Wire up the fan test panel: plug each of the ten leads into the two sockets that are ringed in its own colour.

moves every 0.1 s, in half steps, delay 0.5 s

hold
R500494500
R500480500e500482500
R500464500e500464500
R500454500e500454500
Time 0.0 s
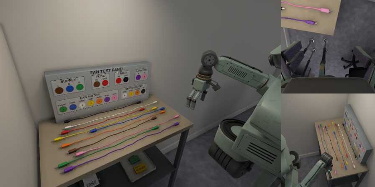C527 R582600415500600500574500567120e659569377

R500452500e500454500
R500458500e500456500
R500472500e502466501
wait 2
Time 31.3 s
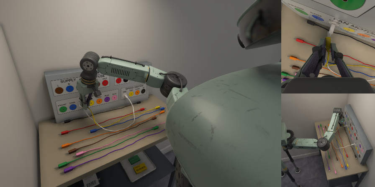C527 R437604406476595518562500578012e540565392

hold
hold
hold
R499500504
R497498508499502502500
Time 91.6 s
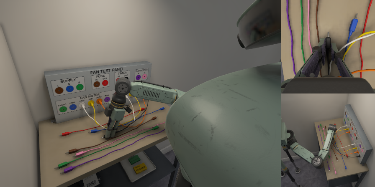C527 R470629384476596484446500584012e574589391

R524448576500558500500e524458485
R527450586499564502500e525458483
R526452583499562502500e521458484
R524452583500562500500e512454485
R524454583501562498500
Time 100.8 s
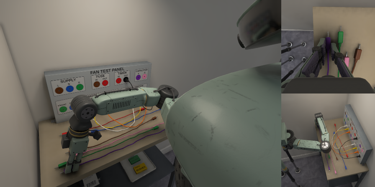C527 R444629338476596484446500584012e535582394

R510444550498526499500e536472500
R519456585498542499500e559478500
R523468616500556500500e577476498
R526472630500564500500
R527472633502566501500
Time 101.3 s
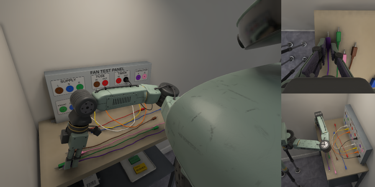C527 R444622338475596485448500585012e535579394

R528474631502566501500
R529472635502568501500e545470486
R527474633500566500500e532466486
R527474633503566499500
R526474630503566499500
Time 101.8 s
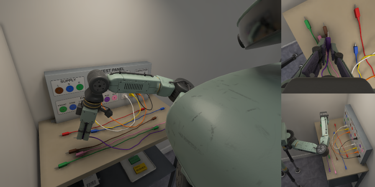C527 R449612365471596496490501600012e550572393

R528474631502566501500
R527476622502560501500e494474494
R525482610503556499500e485474495
R516510580503540499500e487492500
R509540546502522501500e496514505
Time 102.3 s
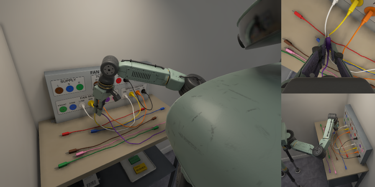C527 R457605400474596514549501587012e561566390

R503552522e502522507
R500546506500502500500e502518505
R498528499e501510503
R499512497e499506502
hold
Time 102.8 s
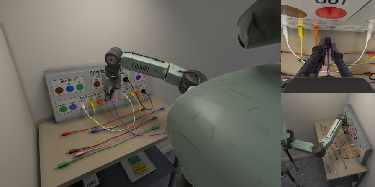C527 R463603427483596524583500555012e559561389

hold
hold
hold
R499498502
R496498505
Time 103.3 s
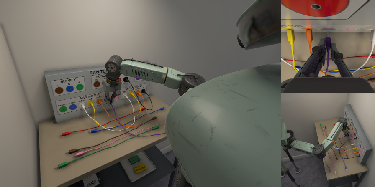C527 R463611429484596525585500553012e560565390

R495500507
R495502507
R495500509
R495498509
R493500508
R492500510
R492500512504500501500
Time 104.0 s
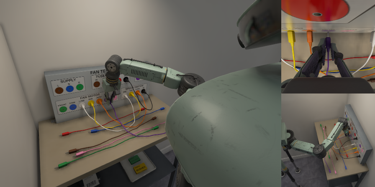C527 R463611430484596525585500553012e559565391

R492502510505500504500
R492502512
R491502514507500505500
R488502517507500505500
R488504517507500505500
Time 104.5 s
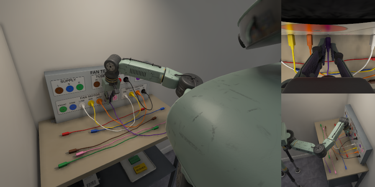C527 R462611432485596524585500553012e557566391

R490502516507500505500
hold
R492502512505500504500
R495500509501500503500
R496500505497500501500
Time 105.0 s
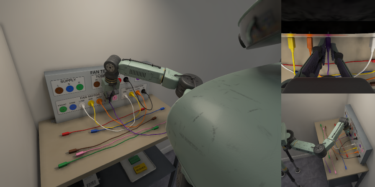C527 R461611433484595527585500553012e557566391

R499498502496500499500
R498498499496500499500
hold
hold
R500500500500500500510
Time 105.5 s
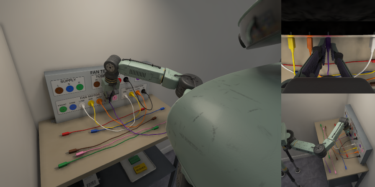C527 R461611433483595527585500553012e557566391

hold
hold
hold
R500492500
R501470498e498480495
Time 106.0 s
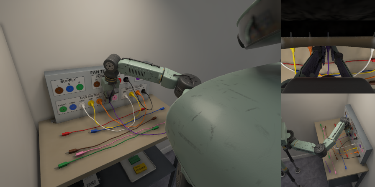C527 R461610433484596524585500553012e555566391

R507444498500502500500e501468490
R525424494502512501500e512458485
R551416493500524500500e529452478
R579418486500534500500e545468480
R602426483500542500500e560480479
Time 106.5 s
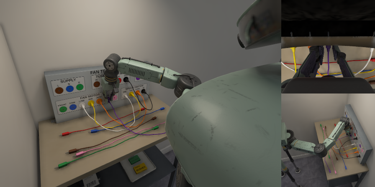C527 R461609433484596524585500553022e555566391

R613442480498546499500
R620460479498546499500
R627484477499548497500
R629512478499548497500e593494454
R624536478498546499500e593506452
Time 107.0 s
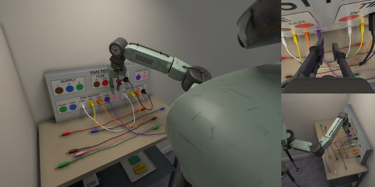C527 R474589430489595528594501535022e561556387

R622552479498546499500e591516452
R615564479498546499500e582524453
R614570479498546499500e577526451
R612572478499546497500e572512440
R611572480498546499500e567510437
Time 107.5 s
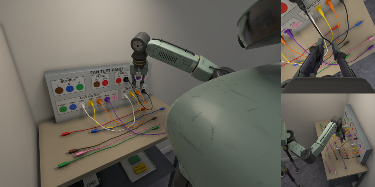C527 R505584425501595530600501494022e583553378

R609570479498546499500e559518440
R609570479498546499500e557526442
R602566481500544500500
R586560484500536500500
R559552489498524499500
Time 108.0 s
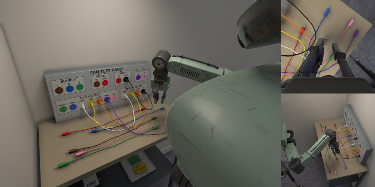C527 R533599420512596527591501458022e605558364

R532540492499514497500
R511518498501506498500
R503506499
hold
hold
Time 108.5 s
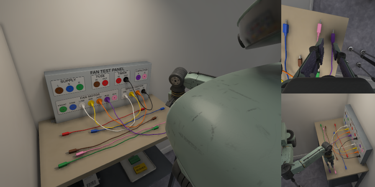C527 R561619414521596519566501425022e619564348

hold
hold
R500498500
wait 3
R499512502500496500500
R500526500500494500500
